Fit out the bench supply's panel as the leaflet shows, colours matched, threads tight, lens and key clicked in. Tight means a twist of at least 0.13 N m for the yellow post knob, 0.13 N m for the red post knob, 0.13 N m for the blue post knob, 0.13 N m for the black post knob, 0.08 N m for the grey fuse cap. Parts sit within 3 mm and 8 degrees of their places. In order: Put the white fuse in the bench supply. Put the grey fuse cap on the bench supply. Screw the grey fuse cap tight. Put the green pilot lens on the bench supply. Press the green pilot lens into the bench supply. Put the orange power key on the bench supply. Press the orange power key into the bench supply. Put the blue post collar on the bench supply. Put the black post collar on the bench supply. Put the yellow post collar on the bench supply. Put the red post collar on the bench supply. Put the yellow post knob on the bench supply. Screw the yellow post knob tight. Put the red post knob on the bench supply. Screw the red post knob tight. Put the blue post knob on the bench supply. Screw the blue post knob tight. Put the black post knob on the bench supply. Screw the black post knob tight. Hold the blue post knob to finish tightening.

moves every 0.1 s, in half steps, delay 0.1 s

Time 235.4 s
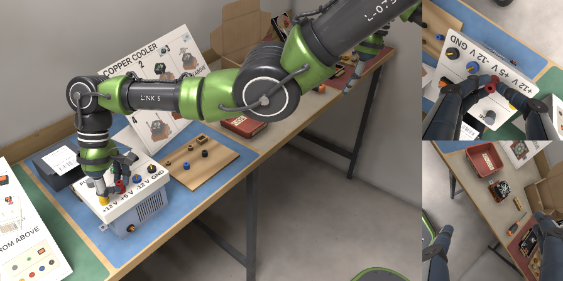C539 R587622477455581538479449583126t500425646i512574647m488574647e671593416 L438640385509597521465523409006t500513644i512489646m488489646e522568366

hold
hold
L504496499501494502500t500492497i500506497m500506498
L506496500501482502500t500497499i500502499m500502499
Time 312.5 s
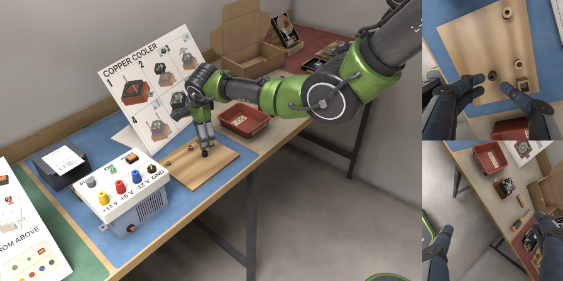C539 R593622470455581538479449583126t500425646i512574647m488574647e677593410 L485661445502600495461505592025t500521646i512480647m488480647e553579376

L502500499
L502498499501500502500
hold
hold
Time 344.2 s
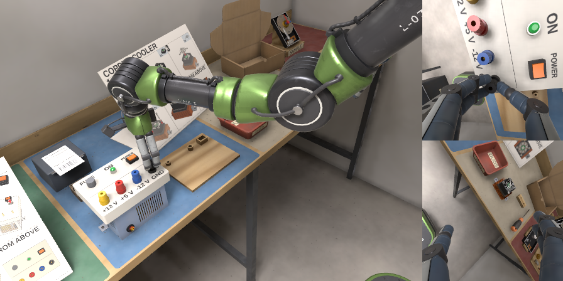C539 R593622470455581538479449583126t500425646i512574647m488574647e677593410 L454640403506597477475523594007t500514645i512490646m488489646e535572366

L511496500502646499500t500489495i500507497m500506497
L510496498502646499500
L509496496502646499500t500489495
L509496494500646500500m500506498
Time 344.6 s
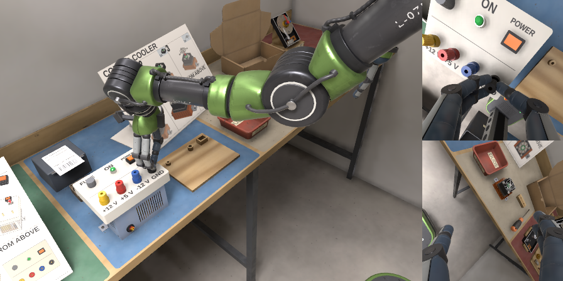C539 R593622470455581538479449583126t500425646i512574647m488574647e677593409 L455640403488597480549523584007t500513644i512490646m488489645e533570366

L509496494499646498500
L508496493499646498500
L505496491499644498500
L505496491499644498500
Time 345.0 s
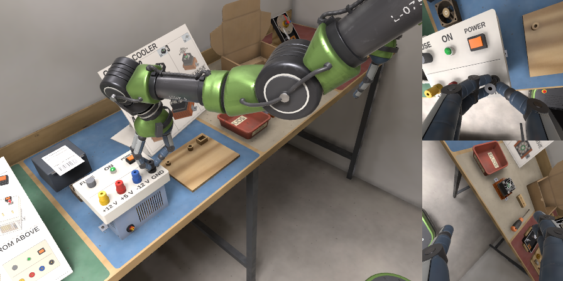C539 R593622470455581538479449583126t500425646i512574647m488574647e677593409 L455640403477597495594523525007t500513644i512490646m488489645e530567368

L503494490497644499500
L501494491498646501500
L499494492498646501500
L499494492498646501500
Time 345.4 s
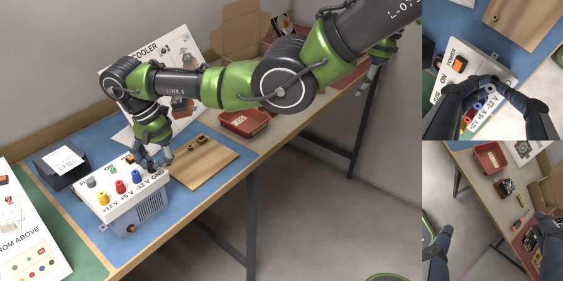C539 R593622470455581538479449583126t500425646i512574647m488574647e677593409 L455640402480597512584523451007t500513644i512490646m488489646e530566369

L498496494498644501500
L496496495498644501500
L496496495498646501500
L497494497498646501500
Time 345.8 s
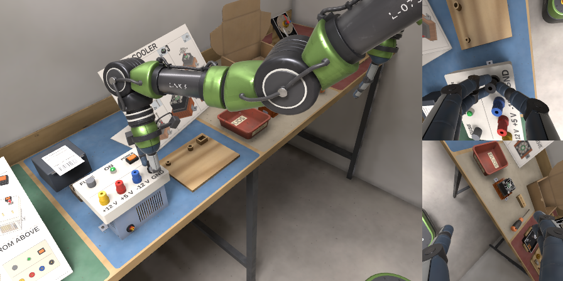C539 R593622470455581538479449583126t500425646i512574647m488574647e677593410 L455640402494597523526523406007t500513644i512490646m488489646e531567370

L495494498498640501500
L497494499496602501500
L499494498499560503500
L501496497499524503500
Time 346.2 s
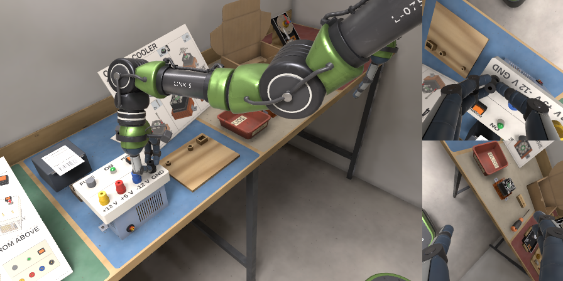C539 R593622470455581538479449583126t500425646i512574647m488574647e677593410 L454640402508597521466522409007t500513644i512489646m488489646e533569370

hold
hold
hold
L504496499500494500500t500493497i500507497m500506497
L504496499500480500500t500498499i500502499m500502499
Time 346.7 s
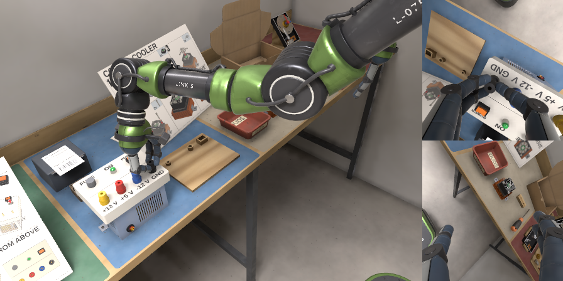C539 R593622470455581538479449583126t500425646i512574647m488574647e677593410 L454640402509597520463522410006t500512644i512489646m488488646e534570369

L506496500500442500500t500501500i500499500m500499500
L508496499501402502500t500502500i500498500m500498500
L511496500501372502500t500503500i500497500m500497500
L511498500500356500500t500503500i500496500m500497500
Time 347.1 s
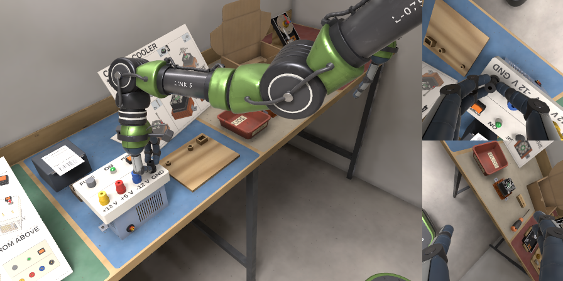C539 R593622470455581538479449583126t500425646i512574647m488574647e677593410 L454640402501597523493523403011t500515644i512487646m488487646e533568370

L511498500501352497500
L511498500501350497500
L511498500501350497500
L510498503499350498500i500499500m500499500
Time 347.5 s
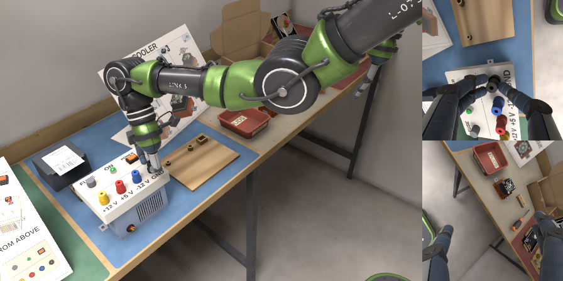C539 R593622470455581538479449583126t500425646i512574647m488574647e677593410 L455640402484597518564524427016t500517644i512484646m488484646e530566370

L508498503499350498500
L506496504499350498500
L506496504501350497500i500499500m500499500
L504496505502350499500t500501500m500499500
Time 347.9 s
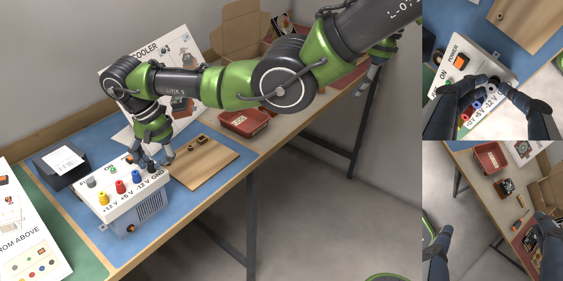C539 R593622470455581538479449583126t500425646i512574647m488574647e677593410 L455640403476597501597524496017t500517644i512483646m488483646e530566369

L503498503502350499500i500499500
L501498504502350499500t500501501
L501498504502350499500t500501501i500499500m500499500
L500498504502350499500
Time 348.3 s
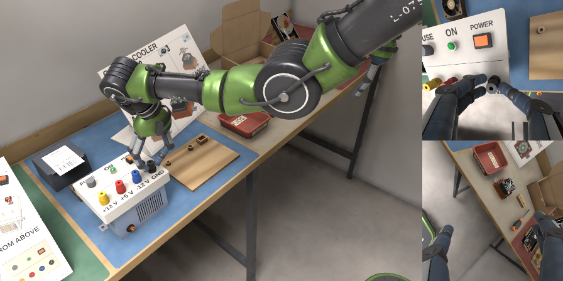C539 R593622470455581538479449583126t500425646i512574647m488574647e677593410 L455640403482597485577523560019t500518645i512482647m488483646e531568367

L499496503502350499500t500501500
L498498501503350501500
L497496499501350502500
L497498499501350502500
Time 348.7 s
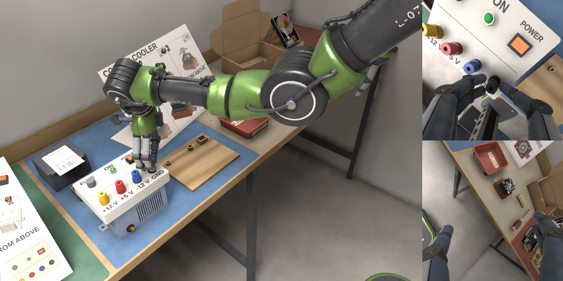C539 R593622470455581538479449583126t500425646i512574647m488574647e677593410 L454640403498597477509523597021t500519645i512482647m488482646e533570366

L497498499501350502500
L497498499501358504500
L498496501501396504500
L501496502501440504500
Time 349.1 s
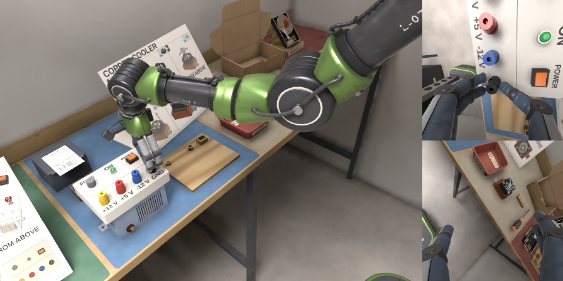C539 R593622470455581538479449583126t500425646i512574647m488574647e677593410 L454640403515597482437524574021t500520645i512482647m488482646e536573366

L503496501
L504498500500492500500
hold
L504498499
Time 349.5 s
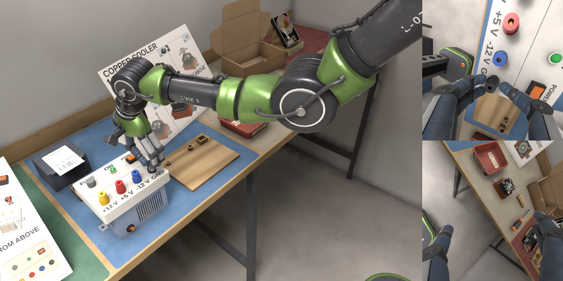C539 R593622470455581538479449583126t500425646i512574647m488574647e677593410 L454640403518598487419522555021t500520645i512482647m488482646e537573366

Lt500497500i500504500m500503500
L504498499500502500500t500496500i500505500m500504500
L504498499500504500500t500496500i500505500
L504498499500508500500t500496500i500505500m500504500
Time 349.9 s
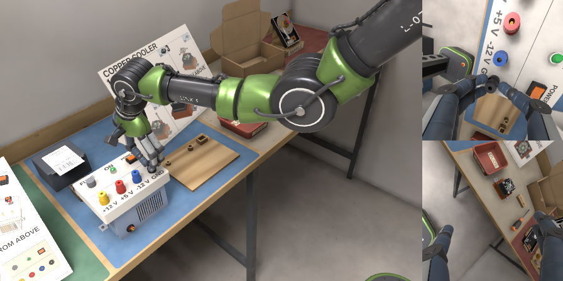C539 R593622470455581538479449583126t500425646i512574647m488574647e677593410 L454640403519597487420523555014t500516645i512486647m488485646e537573366

L504498500500512500500t500496500i500505500m500504500
L503496501500524500500t500501500i500505500m500504500
L504498500500540500500t500498499i500502499m500501500
L505498502500572500500t500493497i500505497m500504498
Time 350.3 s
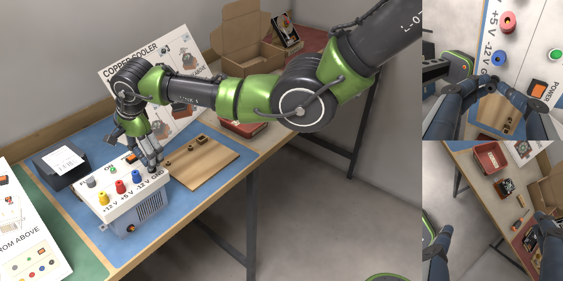C539 R593622470455581538479449583126t500425646i512574647m488574647e677593410 L454640403518597486424523561011t500516646i512488647m488487647e537573366

L507498501500604500500t500488495i500508496m500507497
L510496503500628500500t500487495i500508497m500508497
L510496503502640499500
L511496500502644499500i500507497
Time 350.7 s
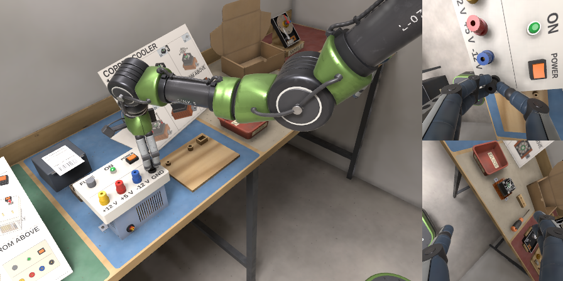C539 R593622470455581538479449583126t500425646i512574647m488574647e677593410 L454640403506597477475524594007t500513644i512490646m488489646e535572366

L510496498502646499500
L512496497502646499500
L511496496502646499500
L509496494501646497500
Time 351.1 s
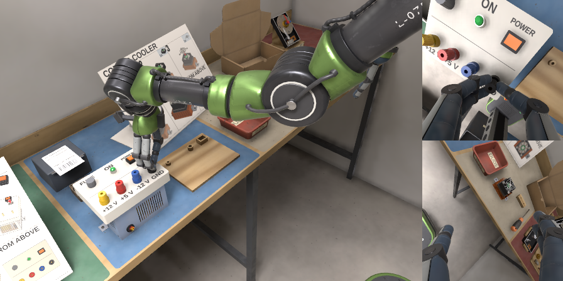C539 R593622470455581538479449583126t500425646i512574647m488574647e677593409 L455640403488597480549523584007t500513644i512490646m488489646e533570367

L508496493499646498500
L508496493499646498500
L505496491499644498500
L505496491499644498500
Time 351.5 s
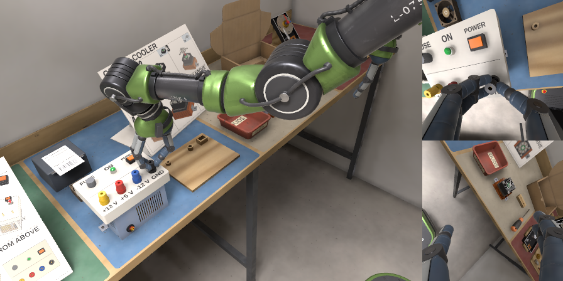C539 R593622470455581538479449583126t500425646i512574647m488574647e677593409 L455640403477597495594523525007t500513644i512490646m488489646e530567368

L503496490497644499500
L501496491498646501500
L501494491498646501500
L499494492498646501500
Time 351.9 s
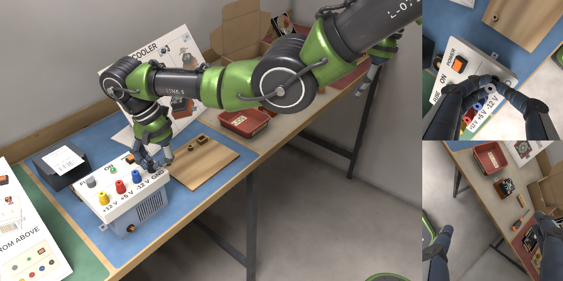C539 R593622470455581538479449583126t500425646i512574647m488574647e677593409 L455640402479597510589523460007t500513644i512490646m488489646e530566369

L497496493498646501500
L496496495498646501500
L496496495498646501500
L495496498498644501500
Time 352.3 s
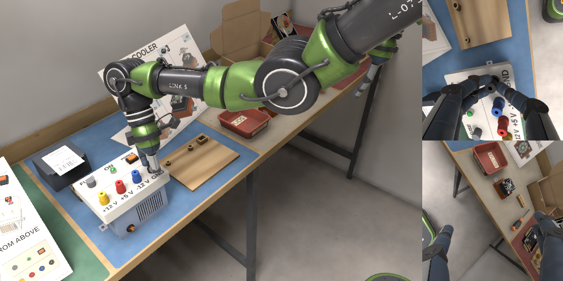C539 R593622470455581538479449583126t500425646i512574647m488574647e677593410 L455640402494597523525523406007t500513644i512490646m488489646e531567370

L495496498498638501500
L497494499498602501500
L499494498499560503500
hold
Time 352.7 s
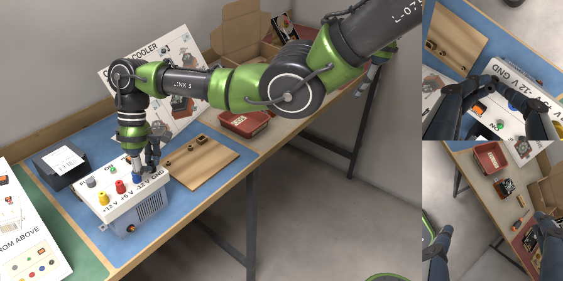C539 R593622470455581538479449583126t500425646i512574647m488574647e677593410 L454640402509597521466523409006t500512644i512489646m488488646e533569369

Lt500491496i500509496m500508496
hold
hold
L504496499500494500500t500493497i500507497m500506497
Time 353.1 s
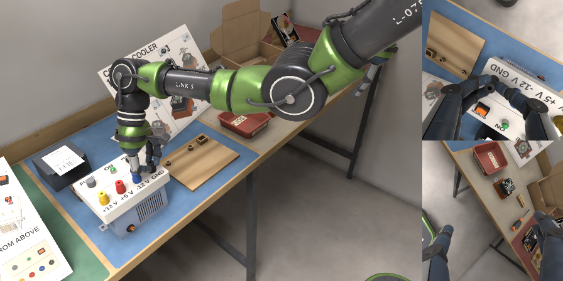C539 R593622470455581538479449583126t500425646i512574647m488574647e677593410 L454640402509597521463523410006t500512644i512489646m488488646e534570369

L504496499500482500500t500498499i500502499m500502499
L506496500500444500500t500501500i500499500m500499500
L508496499500404500500t500502500i500498500m500498500
L509498501500372500500t500503500i500497500m500497500
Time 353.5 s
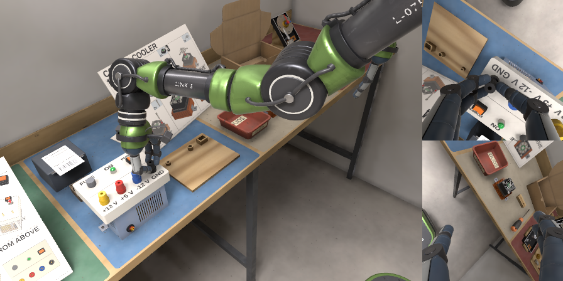C539 R593622470455581538479449583126t500425646i512574647m488574647e677593410 L454640402503597523484523404010t500515645i512488646m488487646e533569370

L511498500500356500500t500503500i500496500m500497500
L511498500499350498500
L511498500499350498500
L511498500499350498500m500499500
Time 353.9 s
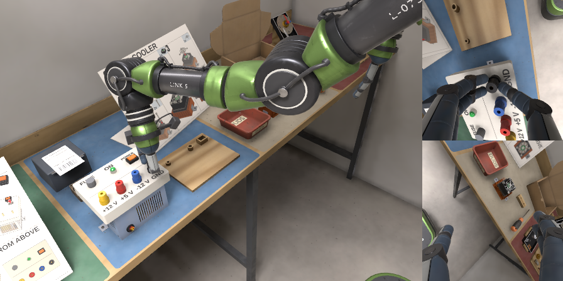C539 R593622470455581538479449583126t500425646i512574647m488574647e677593410 L455640402488597520548524416016t500517645i512484646m488484646e531567370

L510498503499350498500i500498500m500499500
L508496503501350497500
L506496504501350497500
L506496504501350497500t500501500m500499500
